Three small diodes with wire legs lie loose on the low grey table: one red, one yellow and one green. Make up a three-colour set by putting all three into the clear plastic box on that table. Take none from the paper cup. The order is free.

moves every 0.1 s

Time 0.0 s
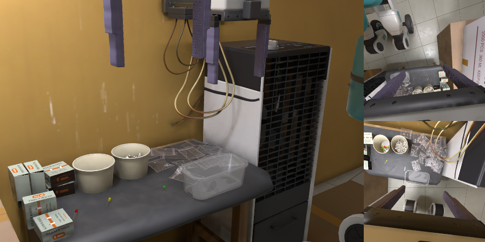C519 R533546458500600500582500557128e604481484 L495524388500600500418500443128e484455314

hold
hold
L498501500500497500500
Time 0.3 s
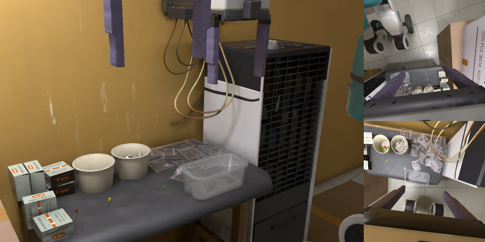C519 R533546458500600500582500557128e604481484 L495524388500600500418500443128e484455314

L496501500501493500500
L494502500502489499500e501506495
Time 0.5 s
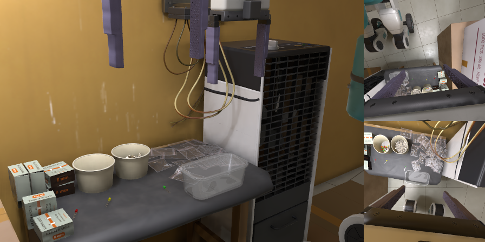C519 R533546458500600500582500557128e604481484 L494525388500600500421500439128e484456313

L491503500502484499500e501507493
L489504500502480498500e501509493
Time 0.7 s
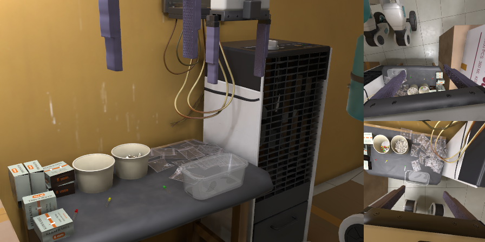C519 R533546458500600500582500557128e604481484 L493525388501600502429502430128e484458312

L487506500502477498500e500513492
L486508500502473497500e500514492
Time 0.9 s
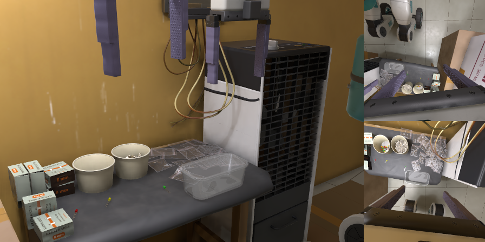C519 R533546458500600500582500557128e604481484 L490526388502600504442505419128e484460310

L486509501502470496500e500515492
L485511501502468496500e500518492
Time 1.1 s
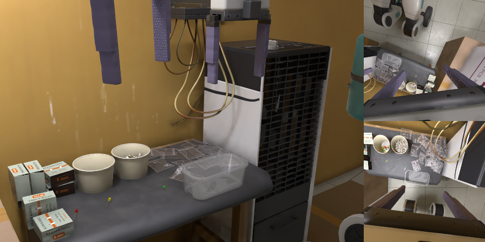C519 R533546458500600500582500557128e604481484 L487528388504600507462508408128e484464309

L486514502502467495500e499521495
L487516504501466495500e497523498
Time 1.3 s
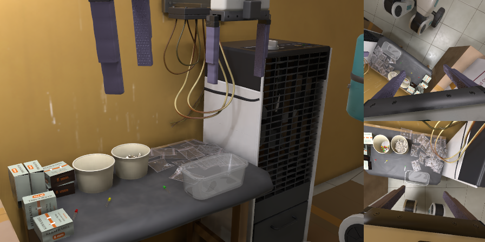C519 R533546458500600500582500557128e604481484 L484531389506599510486510401128e484468307

L488518506500465494500e496523500
L489520507499464493500e495523503
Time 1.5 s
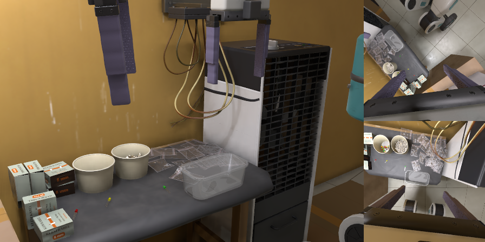C519 R533546458500600500582500557128e604481484 L481535390508599511513510401128e483473308

L491521509498464493500e494523507
L492522511497465494500e493522509
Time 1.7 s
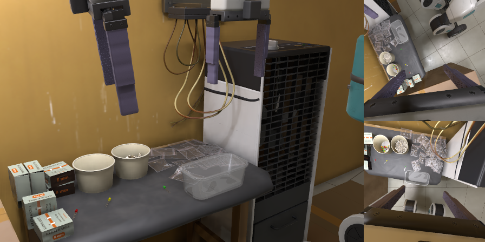C519 R533546458500600500582500557128e604481484 L479540392510599513540507409128e482479309

L493521513497467495500
L495521514496468495500e492522515
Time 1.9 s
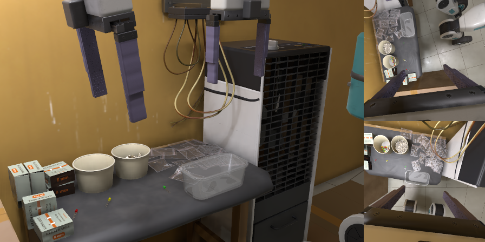C519 R533546458500600500582500557128e604481484 L477544395511599513562503421128e481484312

L495521514495470496500e491510517
L494518515494470498500e491504518
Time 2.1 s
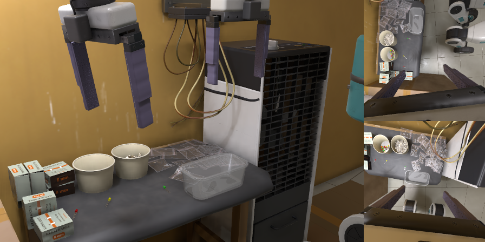C519 R533546458500600500582500557128e604481484 L476549398512599512577498437128e479487315

L495517514494472499500e491503521
L495516513494475500500e492503520
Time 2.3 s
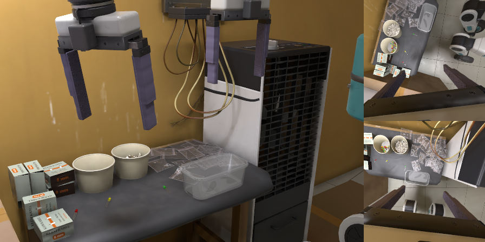C519 R533546458500600500582500557128e604481484 L475553401511599509589494455128e477488320

L494513511494477501500e493501518
L493511510495479502500e494500517
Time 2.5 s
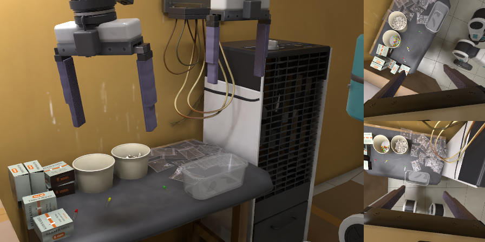C519 R533546458500600500582500557128e604481484 L474556403509599506596493472128e475488324

L493509509496481503500e495500516
L493506507496484504500e496499513
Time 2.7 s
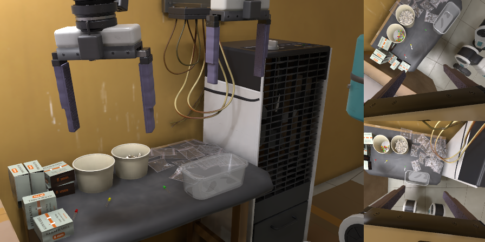C519 R533546458500600500582500557128e604481484 L472558406506600504599494486128e474488328

L493505506497487504500e496496513
L494504505498489503500e497496511
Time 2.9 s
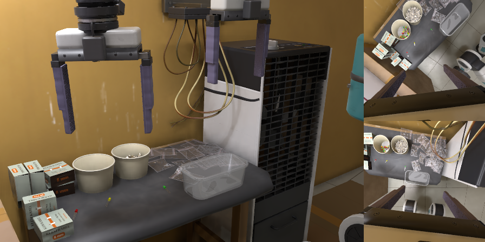C519 R533546458500600500582500557128e604481484 L471559406504600502600496494128e473487331

L495502503498491503500e498497507
L497501502499495502500
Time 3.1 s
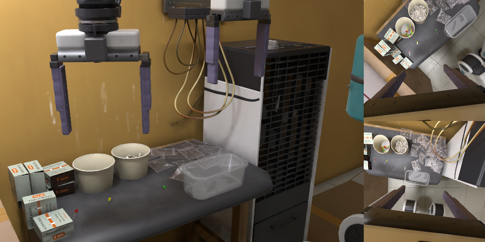C519 R533546458500600500582500557128e604481484 L470560408501600500600499504128e473487332

L498501501500498501500
L499500500500499500500
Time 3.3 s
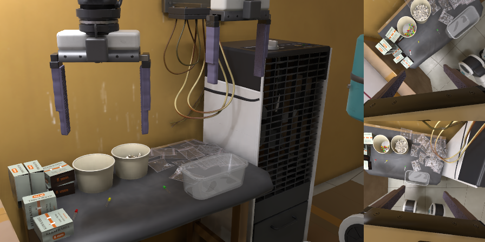C519 R533546458500600500582500557128e604481484 L469560408500600500600500506128e473487333

hold
L500500500
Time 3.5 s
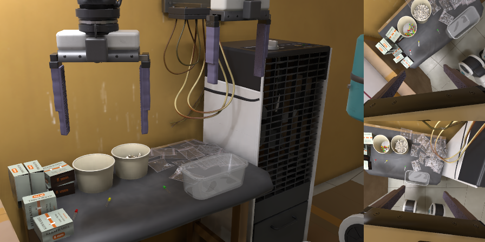C519 R533546458500600500582500557128e604481484 L469560408500600500600500506128e473487333

hold
L497504502500500500460
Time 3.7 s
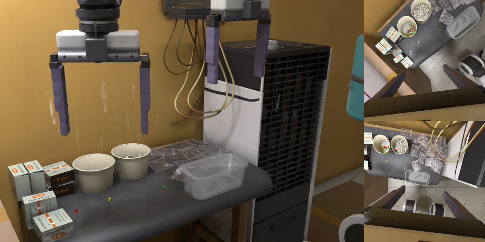C519 R533546458500600500582500557128e604481484 L469560408500600500600500506128e473487333

L490513507500501500460
L485522511499501500460
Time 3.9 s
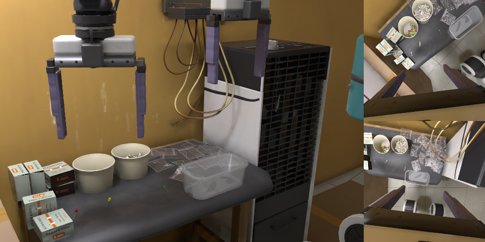C519 R533546458500600500582500557128e604481484 L466563410500600500600500506125e472488334

L481528514
L479529516500500501460
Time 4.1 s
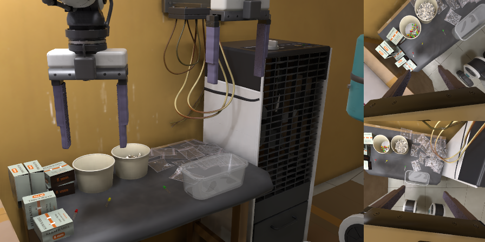C519 R533546458500600500582500557128e604481484 L463568412501600499600499506092e472490339

L479530516501501501460
L479531515501501501460
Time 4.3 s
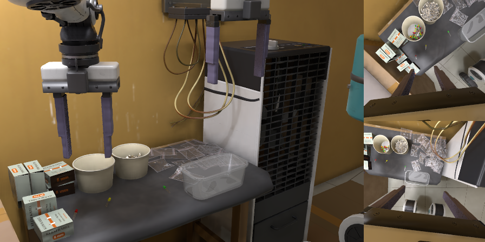C519 R533546458500600500582500557128e604481484 L457576416500600499600500505054e472493344

L480532514501501501460
L482533513501501501473
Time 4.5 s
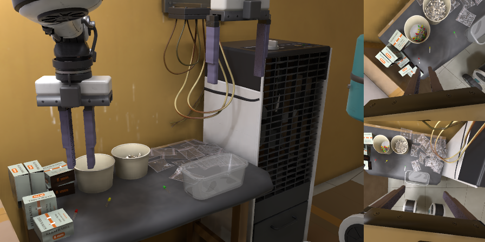C519 R533546458500600500582500557128e604481484 L454582419500600499600500504026e472496348

L485535511
L487537509
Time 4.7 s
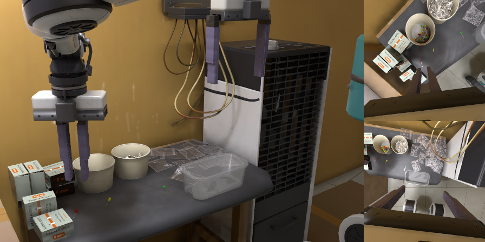C519 R533546458500600500582500557128e604481484 L451589421500600500600500504020e473499353

L490537508
L493535506
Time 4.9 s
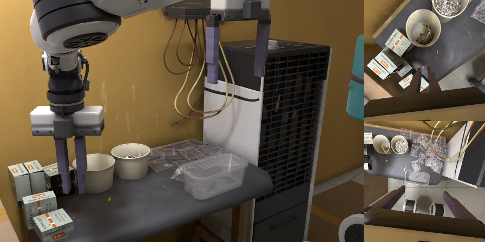C519 R533546458500600500582500557128e604481484 L448600423500600500600500504020e474503358

L496527503500501500500
L498517501
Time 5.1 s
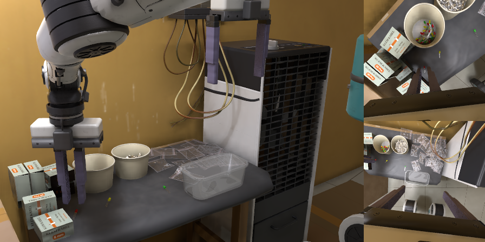C519 R533546458500600500582500557128e604481484 L447605423501600499600499503020e476506361

L499507501
L500502500
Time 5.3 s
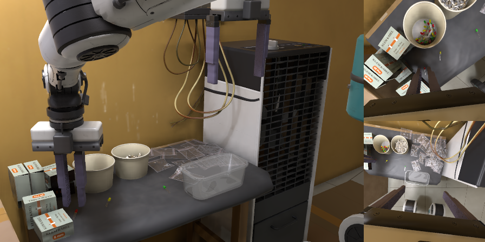C519 R533546458500600500582500557128e604481484 L447606424500600500600500503020e476507362

hold
hold
L500500500
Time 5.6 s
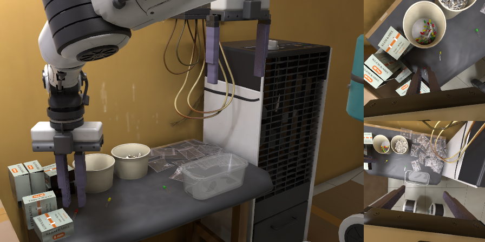C519 R533546458500600500582500557128e604481484 L447606423500600500600500503020e476507362

L500502502
L501503504
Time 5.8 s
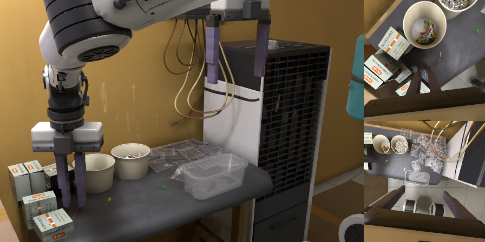C519 R533546458500600500582500557128e604481484 L447607424500600500600500503020e476508362

L501504504
L501505503
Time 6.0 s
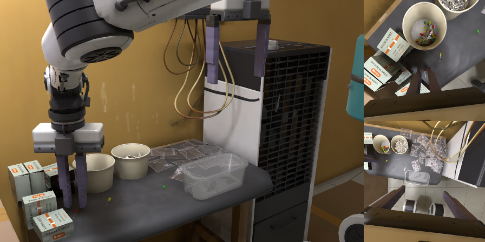C519 R533546458500600500582500557128e604481484 L448607425500600500600500503020e477508363

L500505501
L500505500
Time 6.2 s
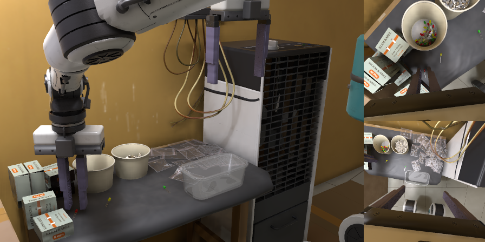C519 R533546458500600500582500557128e604481484 L447609425500600499600500503020e477509364

L500505500
L500505500
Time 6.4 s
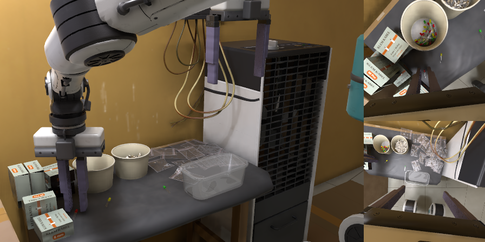C519 R533546458500600500582500557128e604481484 L448610425500600500600500503020e477509364

L500504500
L500504500
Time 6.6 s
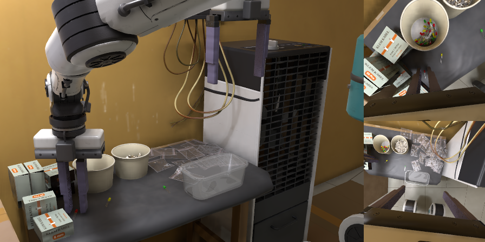C519 R533546458500600500582500557128e604481484 L448611425500600500600500503020e478510365

L500504500
L500504500
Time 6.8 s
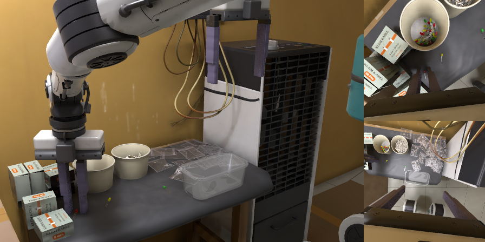C519 R533546458500600500582500557128e604481484 L447611425500600500600500503020e478510365

L500506500
L500500500
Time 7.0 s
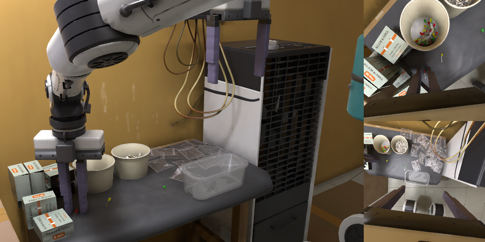C519 R534546458500600500582500557128e604481484 L447611425500600500600500503020e478510365

hold
hold
hold
